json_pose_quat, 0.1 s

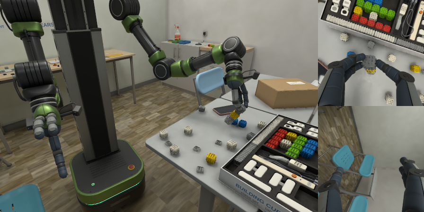R 695 -223 960, 97 0 -26, 26 0 97, 126, tips 0 -75 146, 12 74 147, -12 74 147. L 696 430 890, 34 14 -93, 39 -92 0, 23, tips 0 18 143, 12 -21 146, -12 -24 147. Base. Camera 1074 -188 1226, -76 46 -45, 53 85 -2
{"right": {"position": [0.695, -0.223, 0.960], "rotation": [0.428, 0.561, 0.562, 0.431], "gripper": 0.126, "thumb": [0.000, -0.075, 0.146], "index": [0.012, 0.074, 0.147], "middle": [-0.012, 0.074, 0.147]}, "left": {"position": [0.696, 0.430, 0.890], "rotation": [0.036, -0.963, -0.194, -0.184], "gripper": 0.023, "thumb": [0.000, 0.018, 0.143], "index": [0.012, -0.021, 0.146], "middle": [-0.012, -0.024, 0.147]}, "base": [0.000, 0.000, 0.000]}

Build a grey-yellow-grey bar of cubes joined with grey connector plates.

{"right": {"position": [0.695, -0.222, 0.960], "rotation": [0.429, 0.561, 0.563, 0.431]}, "left": {"position": [0.679, 0.405, 0.885], "rotation": [0.011, -0.968, -0.233, -0.090], "gripper": 0.009, "thumb": [0.000, -0.009, 0.130], "index": [0.012, 0.002, 0.137], "middle": [-0.012, 0.003, 0.136]}}
